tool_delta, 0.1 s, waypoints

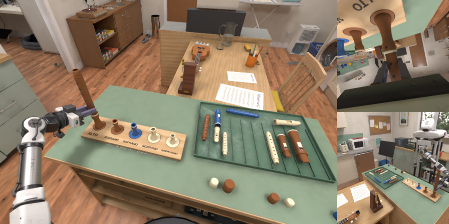R -351 504 551, 48 34 81, -86 0 51, 28. Base. Camera 645, 0 69 73, 100 0 0

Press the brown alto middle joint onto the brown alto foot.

R501500500500500500515 B500500500
